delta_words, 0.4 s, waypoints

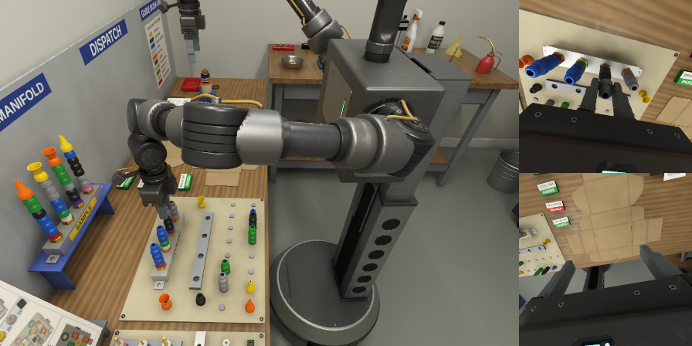R -215 331 1016, 0 100 0, -4 0 100, 110. L -247 597 536, 0 100 0, 1 0 100, 24. Base. Camera 726, 1 65 76, 100 -2 0

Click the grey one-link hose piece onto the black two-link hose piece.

R right 0 L left 1 down 27 tipaway 0 close 10 B500500500
